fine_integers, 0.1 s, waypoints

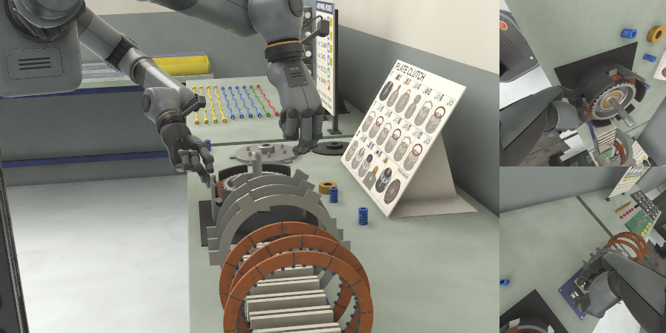R 460 -409 218, 1 38 -93, 5 -93 -37, 20, tips 16 29 123, 25 65 125, 6 66 125, -13 40 66. L 358 -134 123, 19 -98 7, -1 7 100, 0, tips 35 -78 95, 30 -111 121, 6 -40 65, -13 -38 59. Base. Camera 66 -1380 493, 29 91 -29, 95 -31 -4
46045,-40926,21803,-27564,-623,-243,1985,1649,2913,12330,2518,6534,12458,560,6562,12488,-1313,4028,6578,35829,-13448,12258,14946,1524,1500,0,3548,-7755,9478,2962,-11105,12064,560,-4027,6461,-1304,-3771,5905,0,0,0

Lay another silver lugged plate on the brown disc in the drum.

41066,-47588,24080,-30028,2052,-167,1988,1655,2891,12334,2478,6544,12455,560,6480,12487,-1339,4083,6507,35834,-13483,12244,14941,1521,1507,0,3518,-7729,9506,2962,-11005,12064,560,-3941,6545,-1283,-3775,5895,-9,-1,-1
